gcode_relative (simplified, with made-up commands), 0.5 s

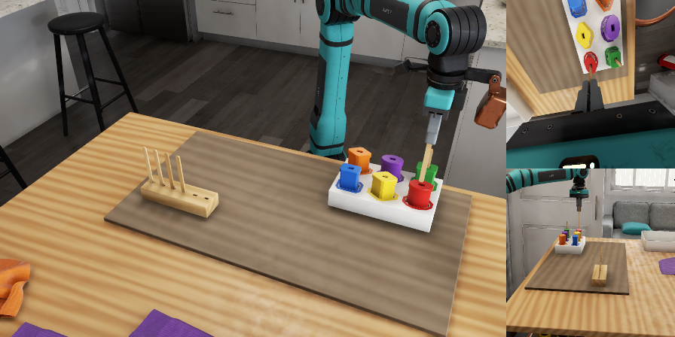R 413 440 1110, 0 0 -100, -98 -21 0, 2. Camera 1287 686 1652, -62 -52 -59, -62 78 -4

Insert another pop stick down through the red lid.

G91 G1 X0.4 Y-0.3 Z-31.8 A0.0 B0.0 C0.0 S0.2
